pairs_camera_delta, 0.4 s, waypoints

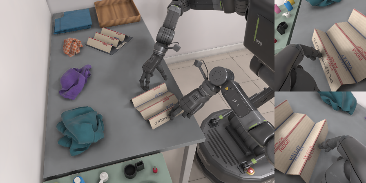R 87 -39 1079, 21 83 52, -85 42 -33, 96, tips 15 -12 123, 26 103 125, 6 106 125, -10 40 66, -21 39 60. L 190 78 954, -8 51 86, 85 -41 32, 96, tips 15 12 123, 26 -102 125, 6 -107 125, -10 -40 66, -22 -39 59. Base. Camera 1505, -6 -70 -71

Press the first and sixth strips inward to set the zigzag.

R: position x=-5 y=-13 z=-2 rotation rx=-9.6 ry=+4.9 rz=-4.2 thumb thumb_x=+0 thumb_y=+0 thumb_z=+0 index index_x=-2 index_y=+2 index_z=+0 middle middle_x=+0 middle_y=+0 middle_z=+0 ring ring_x=+0 ring_y=+0 ring_z=+0 little little_x=+0 little_y=+0 little_z=+0 | L: position x=+5 y=-3 z=-12 rotation rx=+10.2 ry=-4.5 rz=+3.8 thumb thumb_x=+0 thumb_y=+0 thumb_z=+0 index index_x=-2 index_y=-3 index_z=-1 ring ring_x=+0 ring_y=+0 ring_z=+0 little little_x=+0 little_y=+0 little_z=+0 | base forward=+0 left=+0 turn_left=+0.0
